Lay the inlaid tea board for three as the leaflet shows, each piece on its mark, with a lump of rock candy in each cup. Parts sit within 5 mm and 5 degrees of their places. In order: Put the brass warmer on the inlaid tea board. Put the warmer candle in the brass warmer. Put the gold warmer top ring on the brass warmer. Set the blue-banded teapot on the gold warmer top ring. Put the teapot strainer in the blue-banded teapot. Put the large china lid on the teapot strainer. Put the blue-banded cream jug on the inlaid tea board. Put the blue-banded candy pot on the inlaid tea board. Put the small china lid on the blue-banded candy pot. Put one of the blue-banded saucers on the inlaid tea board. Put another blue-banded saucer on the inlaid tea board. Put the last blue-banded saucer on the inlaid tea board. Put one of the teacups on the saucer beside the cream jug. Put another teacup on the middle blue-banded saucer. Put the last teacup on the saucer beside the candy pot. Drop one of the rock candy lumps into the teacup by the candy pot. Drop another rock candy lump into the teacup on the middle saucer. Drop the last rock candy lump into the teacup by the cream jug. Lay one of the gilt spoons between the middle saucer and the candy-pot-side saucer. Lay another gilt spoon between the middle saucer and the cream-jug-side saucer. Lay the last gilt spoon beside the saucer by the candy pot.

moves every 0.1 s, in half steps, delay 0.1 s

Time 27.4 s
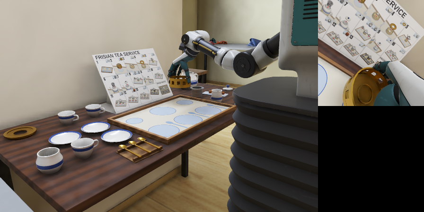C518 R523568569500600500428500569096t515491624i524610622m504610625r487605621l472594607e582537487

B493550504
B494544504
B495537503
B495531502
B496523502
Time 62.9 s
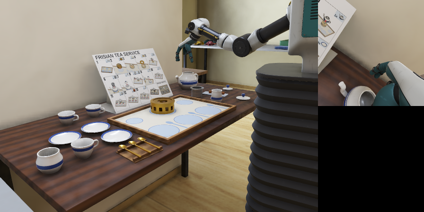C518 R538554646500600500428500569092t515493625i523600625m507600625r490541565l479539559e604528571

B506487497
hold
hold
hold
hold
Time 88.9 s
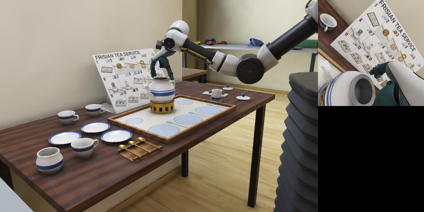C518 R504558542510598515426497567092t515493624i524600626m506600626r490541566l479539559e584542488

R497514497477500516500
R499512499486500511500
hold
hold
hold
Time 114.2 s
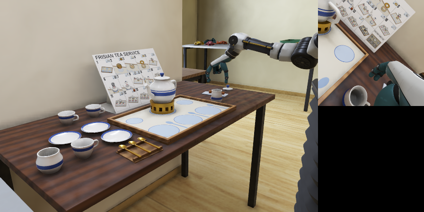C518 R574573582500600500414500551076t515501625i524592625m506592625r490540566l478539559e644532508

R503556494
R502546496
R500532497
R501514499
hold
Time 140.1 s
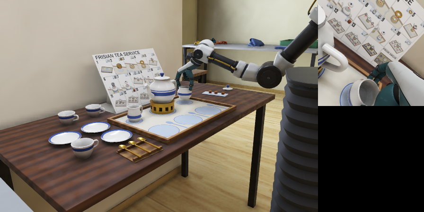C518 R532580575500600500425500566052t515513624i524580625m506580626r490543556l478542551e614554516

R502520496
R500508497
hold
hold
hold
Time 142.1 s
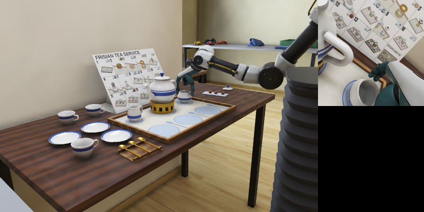C518 R532585575500600500425500566073t515502624i524590625m506590626r490541558l478540553e615555516

Rr500501504
Rr500500504
Rr500500503
R501484499
R501462499r500499501
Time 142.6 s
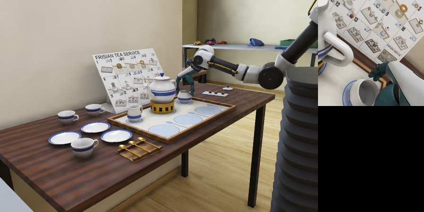C518 R532585575500600500425500566072t515503624i524590626m507590626r490541564l479539559e615555516

R501454499r500499501
R500468497
Rr500500501
hold
hold
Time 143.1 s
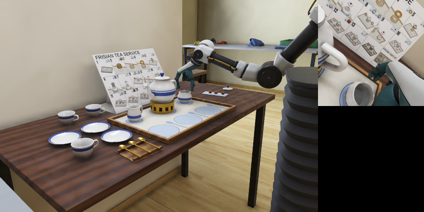C518 R532579575500600500425500566072t515503624i524590626m507590626r490540566l479539559e614554517

R518492513500502500500t500512500i500489500m500488500
R537490533
R560492557t500511500i500490500m500488500
R572496567500502500500t500510500i500494500
R580496575500504500500t500503500i500495500m500494500
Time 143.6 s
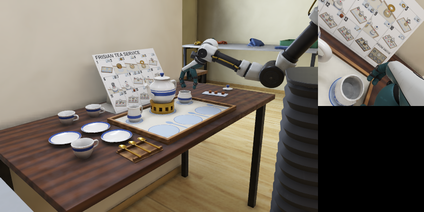C518 R540579583500600500426500567048t515515624i524579626m507577626r490540566l479539559e619554522

R585496577500504500500t500502500i500494500
R584496580500504500500t500499500i500498500m500499500
R584494580t500507499i499496499m500497499r500500499l500500499
R584494580500504500500t500503500i500499500m500499500r499500500l500501500
R586496578501504499500t500505499i500496499m500496499r500500499
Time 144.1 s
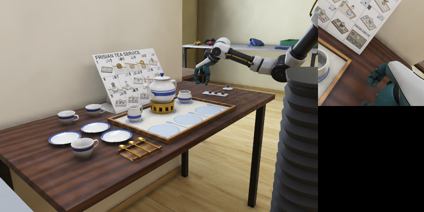C518 R559579602500600499428500569036t515521624i523572625m507572625r490540566l479539559e638551538

R584496580501504499500t500499500i500501500m500501500r500500501l500500501
R584496580500504500500i500501500
R584494580
R586496578501504501500
R583496578501504501500
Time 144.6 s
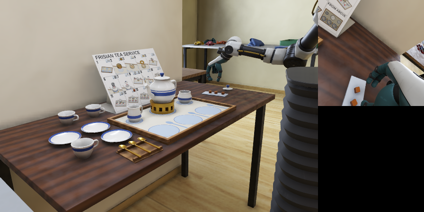C518 R580579622500600499430501571036t515522624i524572625m507572625r490540566l479539560e656541552

R584496580
R580494575500504500500
R576494571
R565496560
R554496548503502500500
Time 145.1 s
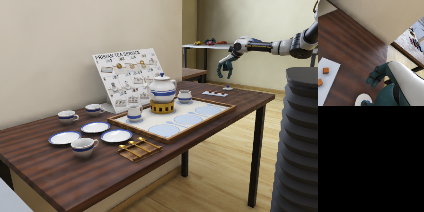C518 R599579641500600499432500573036t515521624i524572625m507573625r490540566l479539560e666529559

R533496526
hold
R500496497500500500500
hold
hold
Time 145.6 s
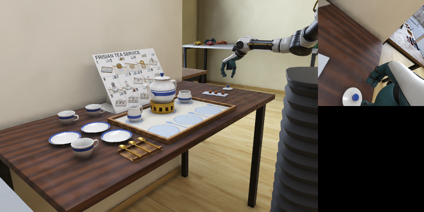C518 R604579646500600500432500574036t515521624i524572625m507573625r490540566l479539560e666526561

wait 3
R502494496
hold
hold
R502496496
hold
hold
R500518494
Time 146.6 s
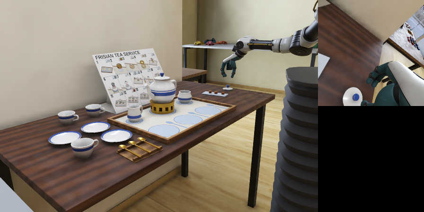C518 R604579646500600500432500574036t515521624i524572625m507573625r490540566l479539560e666526561

R500542492
R499560490
R499556493
R500548494
R500536494
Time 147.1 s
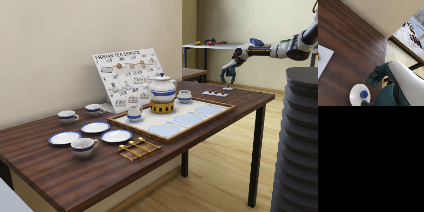C518 R604590645500600500432500574036t515521624i524572625m507573625r490540566l479539560e662531559

R502518496
hold
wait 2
Rt500504500i500495500m500495500
hold
Rt500504500i500495500m500495500
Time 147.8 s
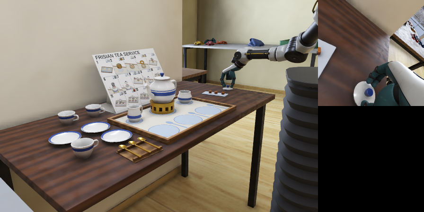C518 R604594645500600500432500574034t515522624i524571625m507572625r490540566l479539560e660533557

Rt500503500i500495500m500495500
Rt500503500i500495500m500495500
Rt500503500i500495500m500495500
Rt500503500i500495500m500495500
Rt500503500i500495500m500495500
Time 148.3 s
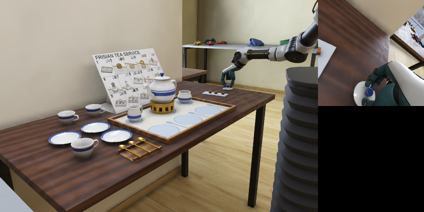C518 R604594645500600500432500574020t515528624i524563625m507563625r490540566l479539560e660533557

Rt500504500i500495500m500495500
Rt500499500i500495500m500494500
Ri500494500m500499500
Ri500494500
Rt500503499i500499499m500498499
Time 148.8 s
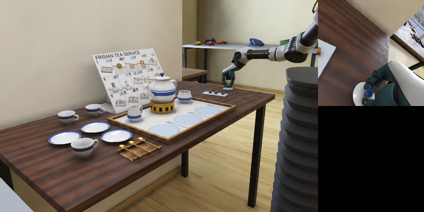C518 R604594645500600500432500574013t515528624i524556626m507557626r490540566l479539560e660533557

Rt500510498i499498498m499495498r500500498l500500498
Rt501511498i499498498m499494498r500500497l501500497
Rt501508499m500496499r500500497
Rt501508498i499496499m500495498r500500497l501501497
R500492497t501510497i499495498r500500497
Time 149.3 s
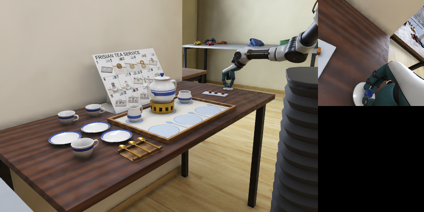C518 R604594645500600500432500574010t515530624i524555625m506556626r490540564l479539557e660533557

R500478497r500500497l500500498
R499456496r500500497l500500498
R497426491t500509498l500500498
R490406484500498500500r500501497l500501498
R471400467t500511497m500494497l500501498
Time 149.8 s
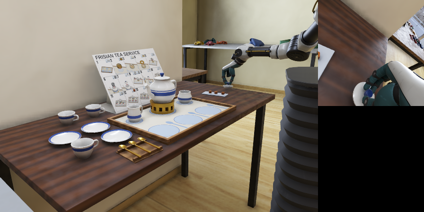C518 R604587644500600500432500574010t516531624i524555625m506556626r490540560l479540554e664531559

R450410448500496500500t501513496i498495498m500493496l500501498
R429436429t501514496i498494498m499492496r500501498
R418462417l500501499
R412484410497496500500r499501499
R409492410r499502499
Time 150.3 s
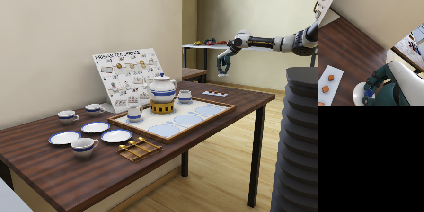C518 R591570632500600501431500572009t515531624i524555625m506556625r490541556l478541551e668528560

R409496410500496500500
R409496410500496500500
R410496409
R410496409500496500500
R412496410500496500500
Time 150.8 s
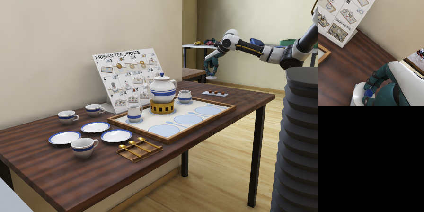C518 R569569611500600500429500570009t515531624i524555625m506556625r490543556l478542551e650543549

R413496412
R412498410500496500500
R412498410
R416496415500496500500
R420496419
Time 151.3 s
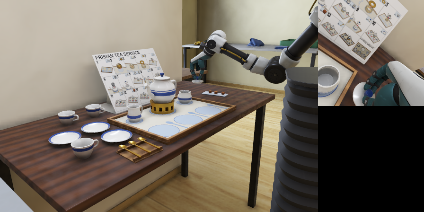C518 R548570590500600500427500568009t515531624i524555625m506556625r490543556l478542551e626552532

R429496429500498500500
R445496442500498500500
R467494465
R488496484
hold
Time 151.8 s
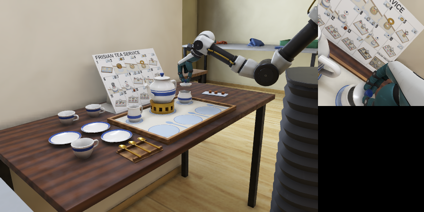C518 R532570574500600500425501567009t515531624i524555625m506556625r490543556l478542551e611552518

hold
hold
Rt500513496
R500504500
R500520503
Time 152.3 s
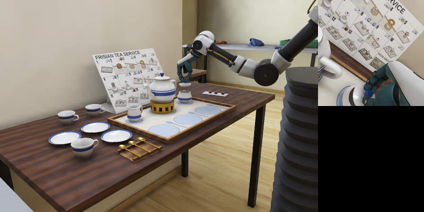C518 R532569574500600500425500567009t515531624i524555625m506556625r490543556l478542551e611552517

R498534504
R498540504
R499534501
R501528499
R500516497
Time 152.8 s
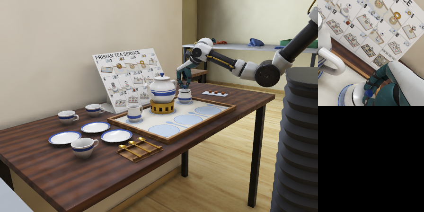C518 R531578576500600500425500567009t515531624i524555625m506556625r490543556l478542551e613553517

hold
hold
R501496499
hold
hold
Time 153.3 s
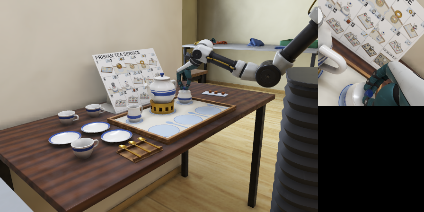C518 R531579576500600500425500567009t515531624i524555625m506555625r490543556l478542551e613553517

hold
hold
Rt499514496m500493497
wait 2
Rt499513496
Rt500506498i499497499m500497498
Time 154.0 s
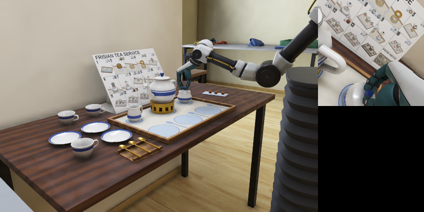C518 R531579576500600500425500567009t515531624i524555625m506556625r490543556l478542551e613553517

Rt500499500i500501500m500501500
Rt500498500i500503500m500502500
Rt500496500i500504500m500504500
Rt500490500i501512500m500514500r500498502l500499502
Ri500513500m500514500r500499504l501498503
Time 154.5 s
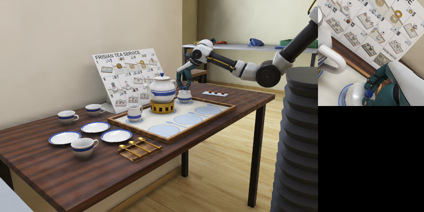C518 R531579576500600500425500567017t515527624i524558625m506559625r490543556l478542551e613553517

Rt500498500m500509500r500498507l501498506
Rl500499503
Rr500500504
Rr500500502l500500502
Rr500500502
Rr500500502
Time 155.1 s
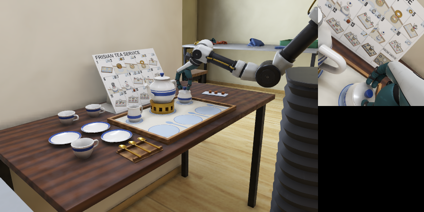C518 R531579576500600500425500567032t515523624i524570625m506571625r490541564l478540557e613553517

Rr500500502l501500502
hold
R500488497r500499501
R500476497
R500462497
R503456497
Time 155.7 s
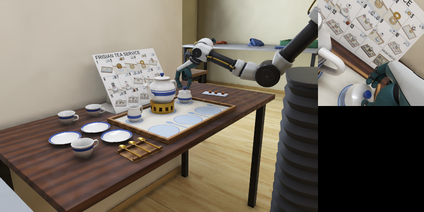C518 R531578576500600500425500567032t515523624i524570625m506571625r490540566l479539559e613553517

R503462497
R501476499
hold
hold
hold
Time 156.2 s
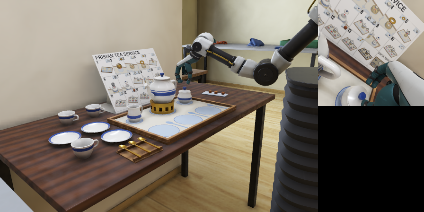C518 R531571576500600500425500567032t515523624i524570625m506571625r490540566l479539559e611551518

hold
Rt500496501i500506502m500502501r500500501
Rt500484502i499517502m500512502r500499515l501497507
Rt500474501i498529500m499525502r498512540l500501528
Rt501473498i498528497m498530499r495547553l497526546
Rt500479497m498523498r497559538l492561536
Rr499552513l493561514
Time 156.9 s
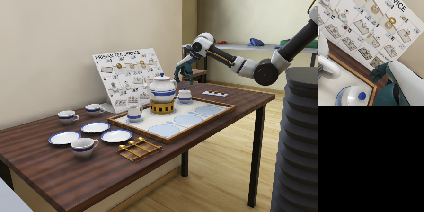C518 R531571576500600500425500567082t515499626i522598626m505594627r488552609l479541590e611551518

Rr502526499l496538496
Rr501512498l499513494
Rl500505497
Rt500498499i501513494m500515496r499513496l498506496
Ri502511495r498514494l497504498
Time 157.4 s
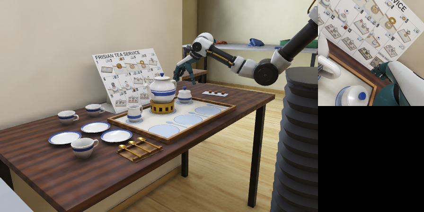C518 R531571576500600500425500567096t515488623i522605624m504606625r487606621l472601604e611551518

Ri502511495m500512497r498514494l497504498
Ri502511493m500507498r499509496l497504497
Ri501510494m500505499l498504497
Ri501509494m500505499l499504497
Ri501509494
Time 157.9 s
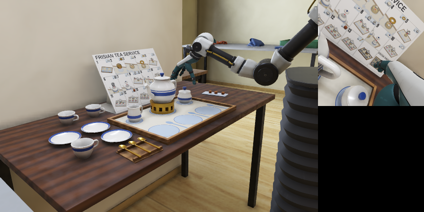C518 R531571576500600500425500567096t515486622i524624615m504624621r485624614l469606601e611551518

hold
Rl499504497
Ri500501499
Rl499504497
Rl499504497
hold
R502494496l499504497
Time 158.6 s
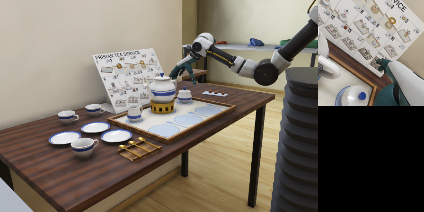C518 R531571576500600500425500567096t515486622i525633608m504627621r485625614l468610599e611551518

R502476496l498504497
R500454497l498504497
R499432499l499504497
R501424499l499504496
R501424499l499504496
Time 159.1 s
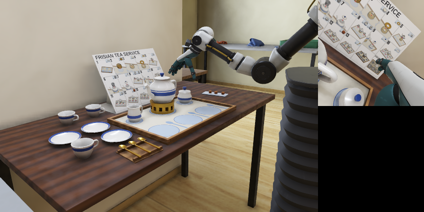C518 R531563576500600500425500567096t515486622i525633608m504627621r485625614l466615595e609550519

R501434499
R500458497l499504496
hold
R502496496
hold
hold
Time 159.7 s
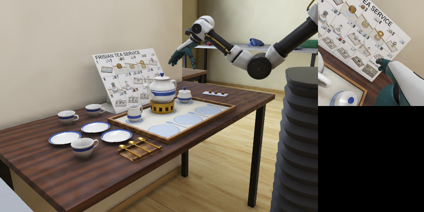C518 R531553576500600500425500567096t515486622i525633608m504627621r485625614l465618591e605545521

B500501500
B502506499
B504513498
B506520497
B507527496
B509534495
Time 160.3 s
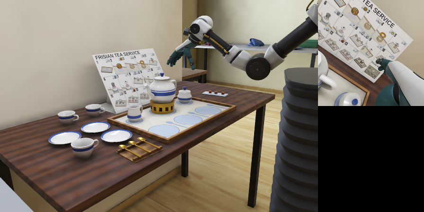C518 R529553573500600499426500567096t515486622i525633608m504627621r485625614l465618591e603545517

B511540494
B512545494
B514550493
B515555492
R501496499 B517560491
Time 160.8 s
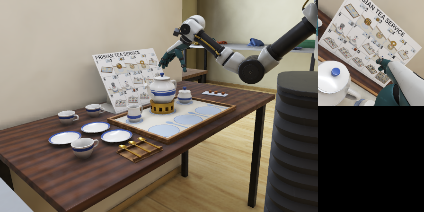C518 R517553556500600500427500569096t515486622i525633608m504627621r485625614l465618591e591545501

B518565490
B519569490
B520570490
B521572490
B521573489
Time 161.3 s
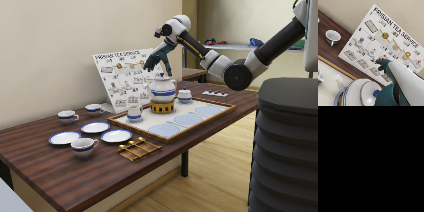C518 R499553532500600500430500571096t515486622i525633608m504627621r485625614l465618591e571545476

B520574489
B521575489
B521575489
B521573489
B520571489
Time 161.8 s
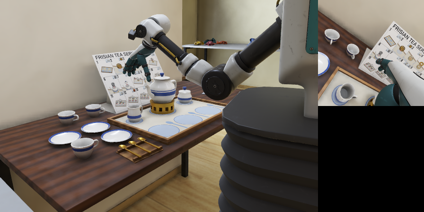C518 R478553507500600500433500574096t515486622i525633608m504627621r485625614l465618591e549545448

B519567490
B517564491
B516561491
B515556492
B515551492
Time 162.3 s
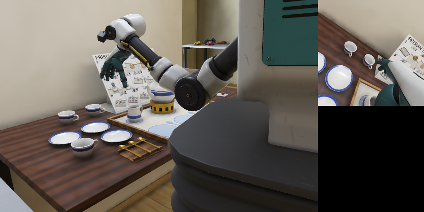C518 R461553487500600500435500576096t515486622i525633608m504627621r485625614l465618591e527545424

B513545493
B511540494
B509534496
B508528496
B506520497
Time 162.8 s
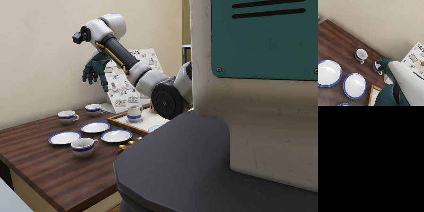C518 R446553472500600500437500578096t515486622i525633608m504627621r485625614l465618591e512545408

B503513498
B501506499
hold
hold
hold
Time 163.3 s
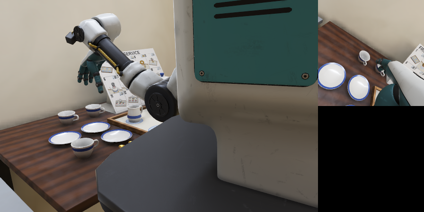C518 R444553469500600500437500578096t515486622i525633608m504627621r485625614l465618591e508545404

hold
hold
hold
hold
hold
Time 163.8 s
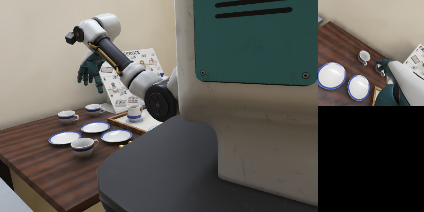C518 R444553469500600500437500578096t515486622i525633608m504627621r485625614l465618591e508545403

R496518510500504500500
R488544522500508500500
R482570539500514500500
R479584548500518500500
R478590552501520501500
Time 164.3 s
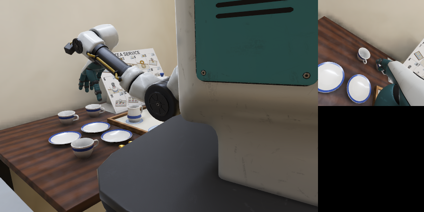C518 R442560473500600499441501581096t515486622i525633608m504627621r485625614l465618591e508545404

R478586549503518500500
R481576543503516500500
R484560535503512500500
R491536520501508501500
R497512506
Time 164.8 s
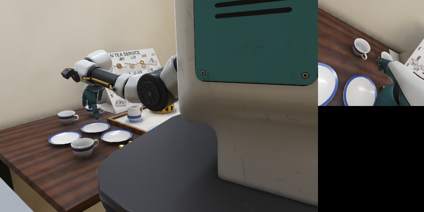C518 R437581485501600499453501588096t515486622i525633608m504627621r485625614l465618591e503539406

hold
hold
hold
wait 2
R499496499
hold
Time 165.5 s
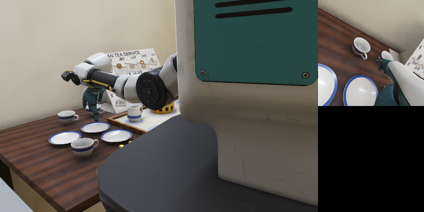C518 R436583486500600499454501589096t515486622i525633608m504627621r485625614l465618591e503539407

hold
R501496499
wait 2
R500518497t502501501
R503542497501500501500
R502558496
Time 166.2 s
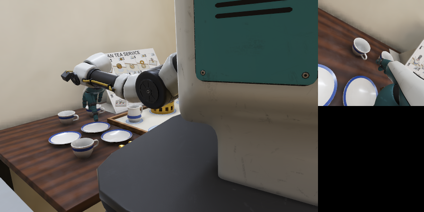C518 R436584487500600500454500589096t515486622i525633608m504627621r485625614l465618591e502538407

R503556497t499500500
R500546497
R500536497
R500518497
hold
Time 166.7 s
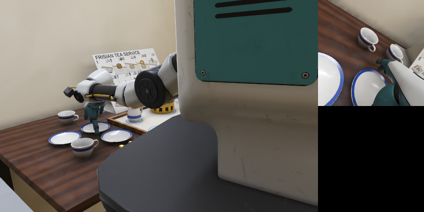C518 R436597487500600500454500589096t515487623i525633608m504627621r485625614l465618591e502538407

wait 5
R503496497
hold
hold
hold
Rt500501501m500494503r501495503
Rt498500500
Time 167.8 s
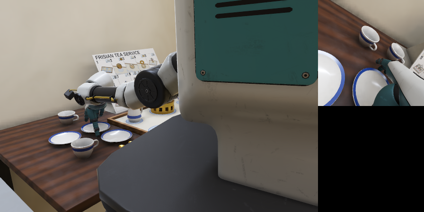C518 R436598487500600500454500589096t515486623i525633608m504627621r485625614l465618591e502538407

Rt496508502m500494502r501495503
Rt496514503m500494502r501495503
Rt495513503m500494502r500495502
Rt496511502m500494502r500495502
Rt499510502r500495502
